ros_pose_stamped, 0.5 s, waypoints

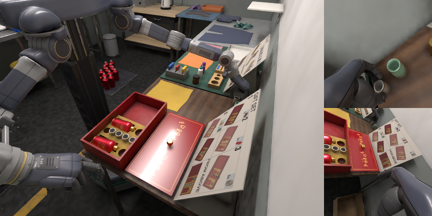R 425 -479 203, 0 0 -100, 65 76 0, 96, tips 15 -12 123, 23 106 124, 6 106 125, -10 40 66, -21 39 60. L 734 311 41, 0 0 -100, -100 1 0, 31, tips 15 -24 124, 24 -70 125, 6 -70 125, -10 -40 66, -21 -39 59. Base. Camera 715 -550 631, -35 66 -66, 88 47 0
right_pose: {position: {x: 0.4252, y: -0.4786, z: 0.2027}, orientation: {x: 0.343, y: 0.939, z: 0.002, w: 0.002}}
right_gripper: {position: 0.0960}
right_thumb: {thumb_x: 0.0151, thumb_y: -0.0123, thumb_z: 0.1230}
right_index: {index_x: 0.0233, index_y: 0.1055, index_z: 0.1243}
right_middle: {middle_x: 0.0061, middle_y: 0.1063, middle_z: 0.1253}
right_ring: {ring_x: -0.0097, ring_y: 0.0400, ring_z: 0.0662}
right_little: {little_x: -0.0210, little_y: 0.0395, little_z: 0.0595}
left_pose: {position: {x: 0.7338, y: 0.3105, z: 0.0413}, orientation: {x: 0.705, y: -0.709, z: -0.001, w: 0.001}}
left_gripper: {position: 0.0312}
left_thumb: {thumb_x: 0.0153, thumb_y: -0.0239, thumb_z: 0.1242}
left_index: {index_x: 0.0237, index_y: -0.0705, index_z: 0.1253}
left_middle: {middle_x: 0.0062, middle_y: -0.0697, middle_z: 0.1253}
left_ring: {ring_x: -0.0099, ring_y: -0.0403, ring_z: 0.0662}
left_little: {little_x: -0.0209, little_y: -0.0394, little_z: 0.0592}
base: {forward: 0.0000, left: 0.0000, turn_left: 0.000}

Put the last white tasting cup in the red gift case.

right_pose: {position: {x: 0.4253, y: -0.4786, z: 0.2026}, orientation: {x: 0.343, y: 0.939, z: 0.002, w: 0.002}}
right_thumb: {thumb_x: 0.0149, thumb_y: -0.0120, thumb_z: 0.1231}
right_index: {index_x: 0.0231, index_y: 0.1056, index_z: 0.1243}
right_ring: {ring_x: -0.0098, ring_y: 0.0403, ring_z: 0.0666}
right_little: {little_x: -0.0208, little_y: 0.0395, little_z: 0.0596}
left_pose: {position: {x: 0.7339, y: 0.3105, z: 0.0415}, orientation: {x: 0.705, y: -0.709, z: -0.001, w: 0.001}}
left_gripper: {position: 0.0230}
left_thumb: {thumb_x: 0.0154, thumb_y: -0.0252, thumb_z: 0.1245}
left_index: {index_x: 0.0237, index_y: -0.0610, index_z: 0.1254}
left_middle: {middle_x: 0.0063, middle_y: -0.0662, middle_z: 0.1248}
left_ring: {ring_x: -0.0099, ring_y: -0.0403, ring_z: 0.0668}
left_little: {little_x: -0.0207, little_y: -0.0394, little_z: 0.0593}
base: {forward: -0.0002, left: 0.0001, turn_left: 0.000}
